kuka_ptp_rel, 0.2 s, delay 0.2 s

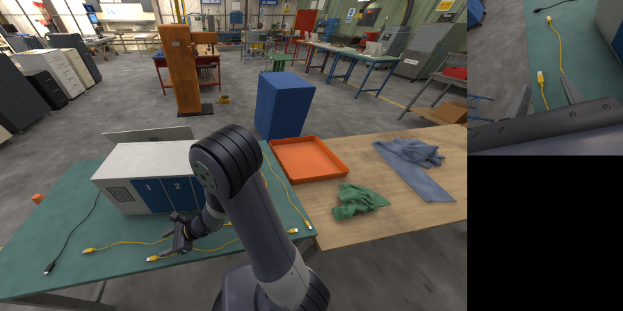R joints -44 39 121 115 45 21, 249 387 75, -9 82 -57, 99 10 0, 54. Torso joints 535. Base. Head -4 42. Camera 24 149 707, 74 -6 -67, -7 -100 0

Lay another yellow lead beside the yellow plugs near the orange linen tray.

PTP_REL {A1 -1.13, A2 2.73, A3 -1.30, A4 2.51, A5 0.74, A6 -2.25}
